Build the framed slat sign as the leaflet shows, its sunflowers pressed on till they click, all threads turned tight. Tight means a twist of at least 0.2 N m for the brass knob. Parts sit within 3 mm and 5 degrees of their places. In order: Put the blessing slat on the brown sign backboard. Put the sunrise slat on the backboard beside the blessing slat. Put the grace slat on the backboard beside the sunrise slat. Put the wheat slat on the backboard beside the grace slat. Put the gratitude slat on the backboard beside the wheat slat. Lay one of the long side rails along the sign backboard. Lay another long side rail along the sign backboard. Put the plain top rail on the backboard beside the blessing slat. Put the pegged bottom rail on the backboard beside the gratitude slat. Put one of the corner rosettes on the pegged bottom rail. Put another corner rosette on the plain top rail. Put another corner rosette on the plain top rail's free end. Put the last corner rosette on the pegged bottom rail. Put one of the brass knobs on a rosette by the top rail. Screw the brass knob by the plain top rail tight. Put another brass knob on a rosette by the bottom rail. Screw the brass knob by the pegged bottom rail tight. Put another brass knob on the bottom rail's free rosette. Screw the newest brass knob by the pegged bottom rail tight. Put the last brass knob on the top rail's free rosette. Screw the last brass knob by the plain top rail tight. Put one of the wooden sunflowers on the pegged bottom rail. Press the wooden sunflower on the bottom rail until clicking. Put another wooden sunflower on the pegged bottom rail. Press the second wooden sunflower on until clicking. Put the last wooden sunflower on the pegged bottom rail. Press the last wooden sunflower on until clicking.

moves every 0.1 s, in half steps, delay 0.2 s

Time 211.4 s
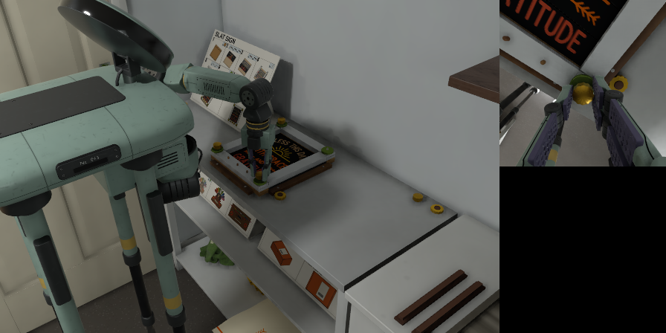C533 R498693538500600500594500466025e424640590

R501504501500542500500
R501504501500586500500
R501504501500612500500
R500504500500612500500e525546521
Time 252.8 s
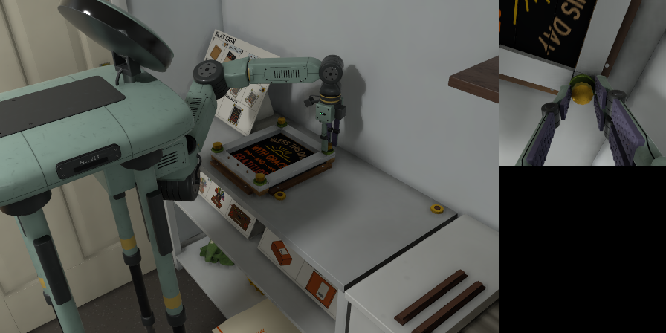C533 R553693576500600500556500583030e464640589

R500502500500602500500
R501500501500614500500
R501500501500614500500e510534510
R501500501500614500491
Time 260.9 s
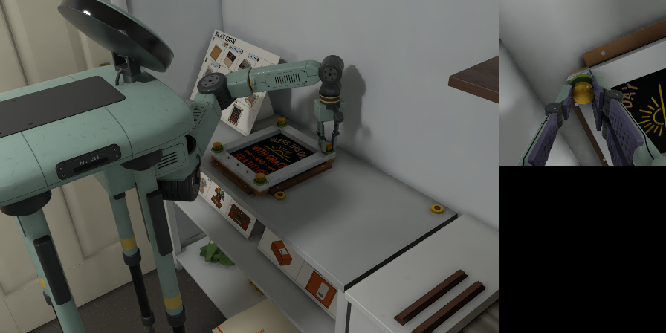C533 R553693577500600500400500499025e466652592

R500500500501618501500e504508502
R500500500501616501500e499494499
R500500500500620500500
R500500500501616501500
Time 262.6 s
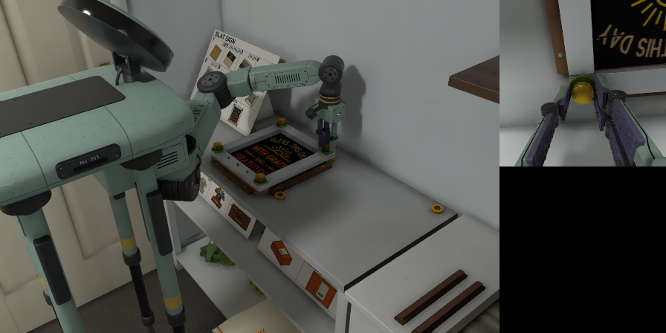C533 R553693576500600500435500576031e466650592

R500500500500386500500
R500498500500386500500
R500500500500384500500
R500500500500386500500
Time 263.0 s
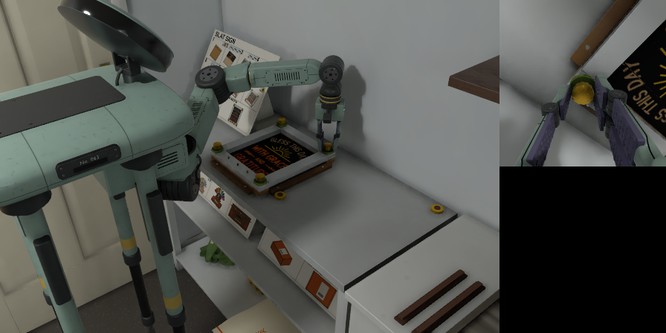C533 R553693576500600500400500504031e465645590

R500500500500388500500e499494499
R500498500501386499500
R500500500500386500500e499504501
R500500500500386500500e500506503
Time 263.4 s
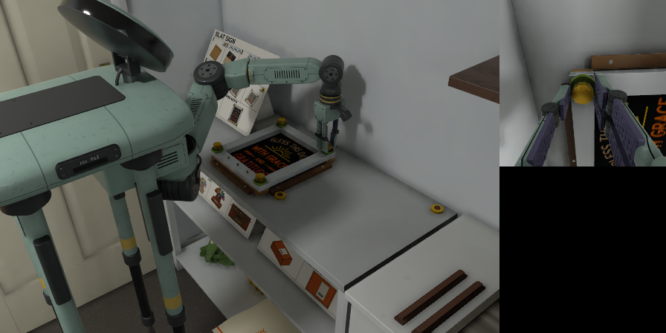C533 R553693576500600500428500431031e464641589

R500500500500386500500
R500500500500388500500e500500500
R500500500500384500500e500502500
R500502500500384500500e499498499
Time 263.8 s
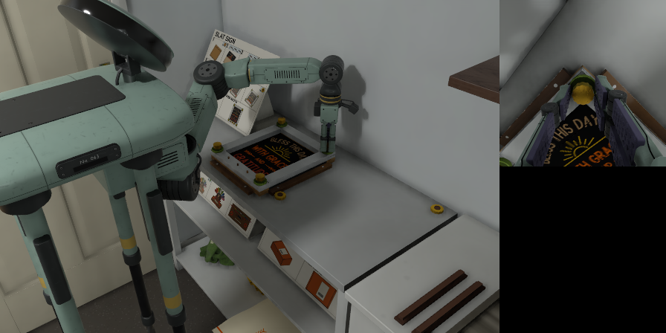C533 R553693576500600500500500400031e464641589

R500500500500384500500e500500500
R500498500500386500500e500498500
R500500500500386500500e501508504
R500500500500386500500e501502501
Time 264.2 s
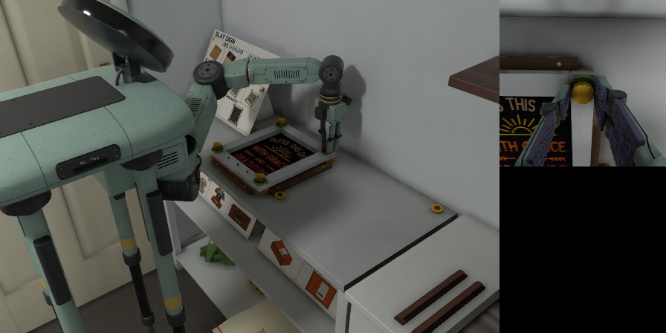C533 R553693576500600500573500432031e464642589

R500502500500384500500e499498499
R501500501501384501500e501502499
R500500500500384500500
R500500500500386500500e500500500
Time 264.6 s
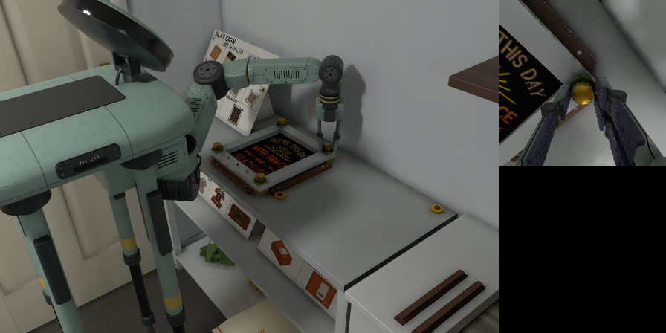C533 R553693577500600500600500507031e464642589

R500498500500386500500e501502501
R500500500500392500500
R500500500500432500500
R499500499500478500489
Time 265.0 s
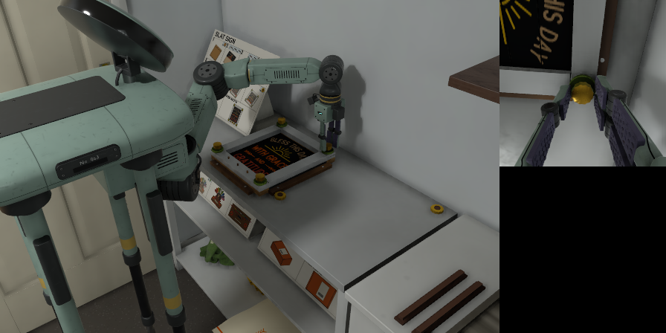C533 R553693577500600500565500576031e464641589

R500500500500540500500
R500500500500586500500
R501500501500610500500
R501500501500614500500e508536512
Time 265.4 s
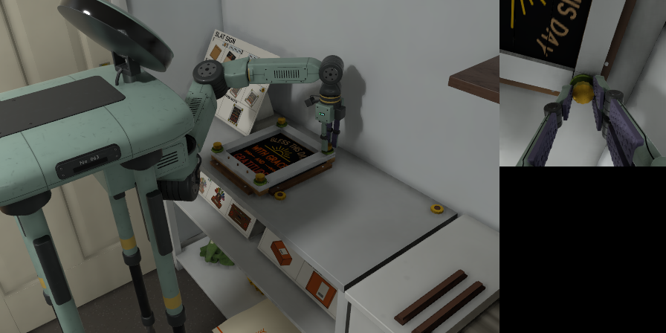C533 R553693576500600500577500563026e464642590

R501500501500618500491
R501500501500616500500
R501500501500614500500
R501500501500614500500
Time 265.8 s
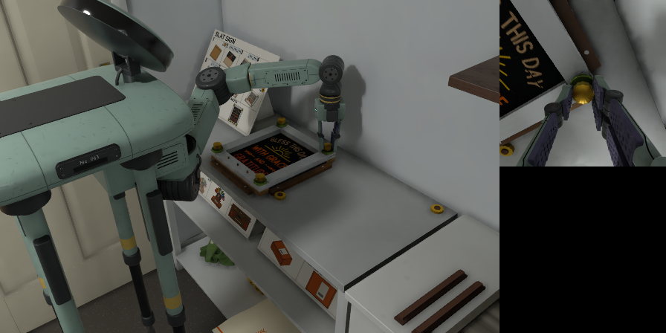C533 R553693576500600500599500487025e466648592

R501500501499616499500
R501500501499614499500e497498500
R501500501499616499500
R500500500500612500500
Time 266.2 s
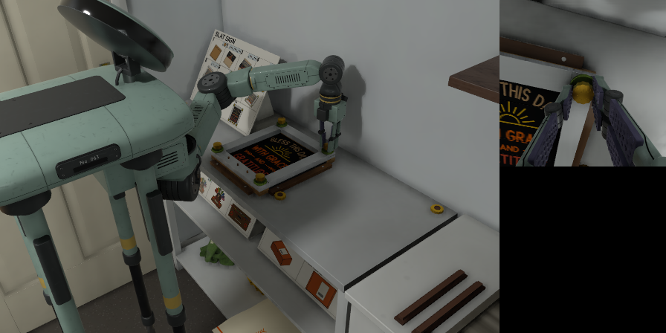C533 R553693577500600500558500419025e466651592

R500500500500614500500e499502501
R500500500499614499500e494492500
R500500500499614499500
R500500500500614500500e501508501
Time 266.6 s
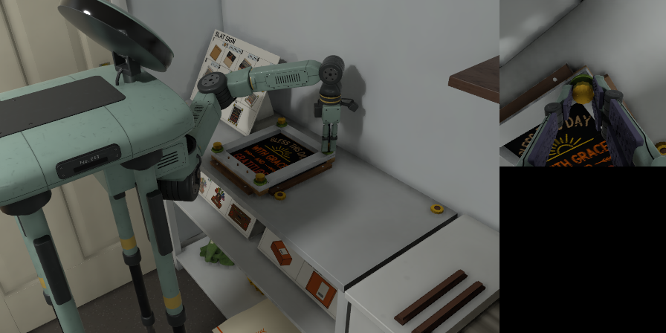C533 R553693577500600500481500402025e466651592

R500500500500614500500e499494499
R500500500500614500500
R500500500500616500500
R500500500500616500500e499494499
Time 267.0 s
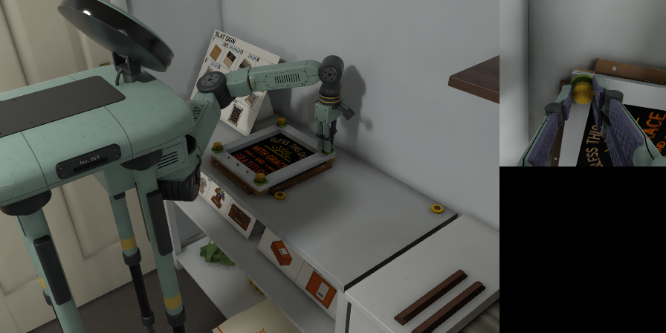C533 R553693577500600500416500445025e466651592

R500500500500614500500
R500500500501616501500
R500500500501614501500e504510502
R500500500500616500500e497488497
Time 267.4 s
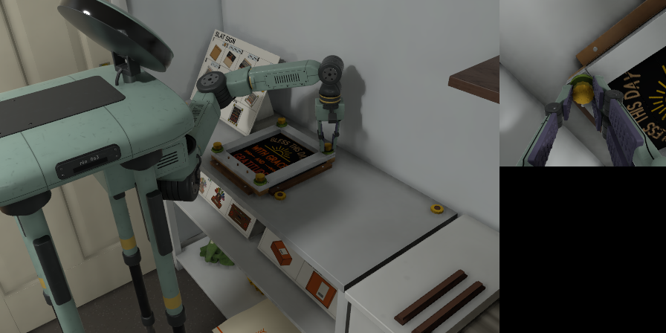C533 R553693576500600500403500523025e466652593

R500500500500616500500
R500500500501612501500
R500500500501614501500
R500500500500608500510
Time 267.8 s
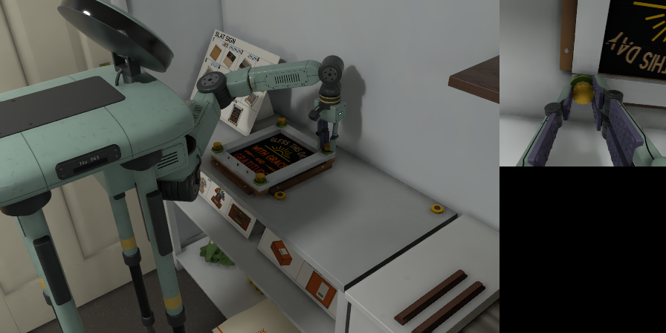C533 R553693576500600500450500587025e466653593

R500500500500568500506
R500500500500528500500
R500500500
hold
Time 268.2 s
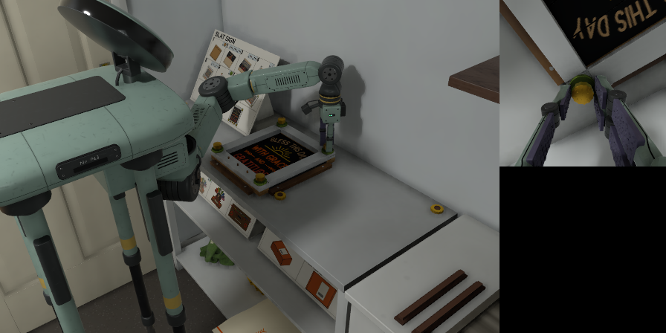C533 R553693576500600500499500600031e467655593

hold
R500500500501454501500
R500500500500408500500
R500500500500384500500
R500500500500380500500
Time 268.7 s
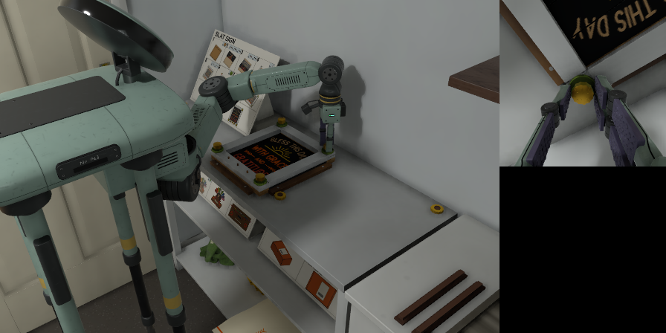C533 R553693577500600500480500598031e467654593

R500500500500382500500
R500500500500380500500
R499500501500384500500e490468493
R500498500500384500500
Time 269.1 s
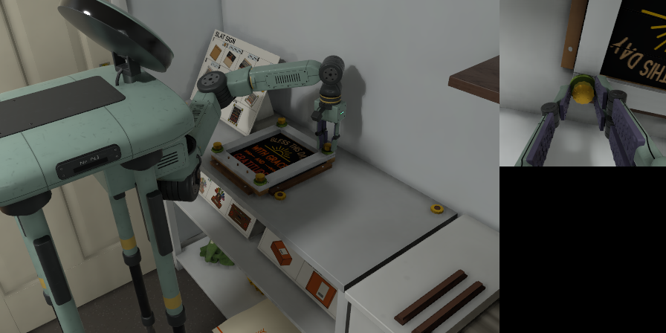C533 R553694576500600500413500550031e466649592

R500498500500382500500
R500500500500384500500
R500500500501384499500
R500500500501384499500e497496500
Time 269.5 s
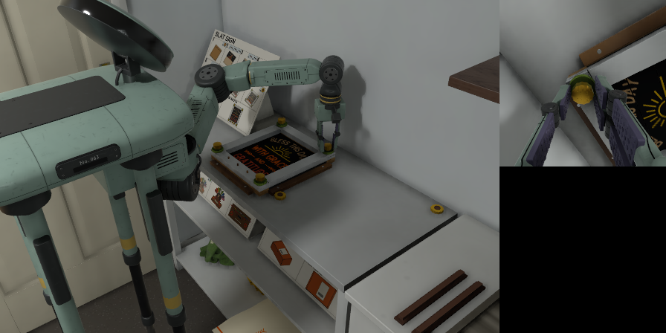C533 R553693576500600500405500469031e464643590

R500500500500380500500
R500502500499384499500e501512504
R500500500500384500500
R500500500500382500500e499498499
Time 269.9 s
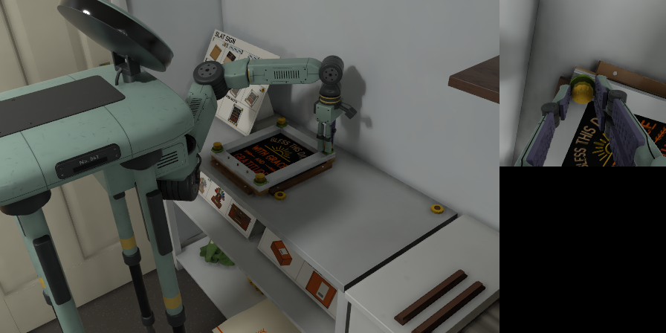C533 R553693577500600500458500409031e464641589

R501498501500382500500e501502501
R500500500500384500500
R500500500500384500500e503508503
R499500499500380500500
